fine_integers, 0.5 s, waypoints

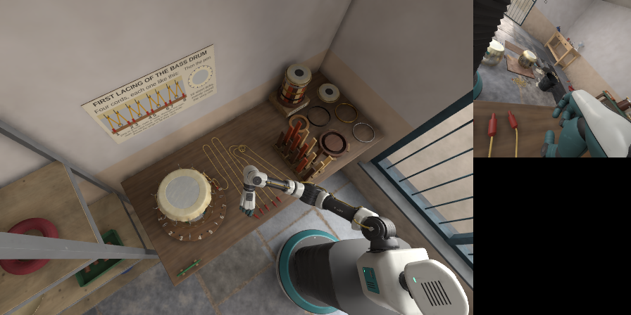R 527 -351 90, 10 24 -97, 10 96 25, 13, tips 17 27 106, 17 67 108, 6 43 74, -10 40 66, -21 39 60. Base. Camera 648 -116 1405, -5 -38 -92, -100 6 3
52720,-35061,8986,1678,30256,3761,1290,1722,2728,10648,1742,6702,10806,620,4334,7380,-992,4023,6581,-2135,3928,5951,0,0,0

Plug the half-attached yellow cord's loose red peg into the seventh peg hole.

48865,-34415,7617,9438,33026,3060,1296,1680,2775,10659,1741,6705,10801,619,4335,7392,-998,4080,6524,-2066,3911,5906,0,-10,5
